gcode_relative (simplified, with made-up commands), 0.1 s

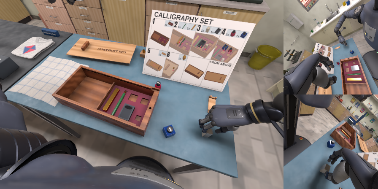R 335 -186 62, 0 0 -100, -10 100 0, 31, tips 15 24 124, 23 69 125, 6 70 126, -10 40 66, -21 39 59. L 360 260 423, 0 1 -100, -32 95 1, 24, tips 16 -27 124, 24 -67 125, 7 -67 125, -10 -40 66, -21 -39 60. Base. Head 16 56. Camera 119 20 510, 54 16 -82, 28 -96 0

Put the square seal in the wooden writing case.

T1 G91 G1 X0.1 Y0.1 Z-3.5 A0.0 B0.0 C-0.2 S31.0
T2 G91 G1 X0.0 Y0.0 Z0.0 A0.0 B0.0 C0.0 S24.5
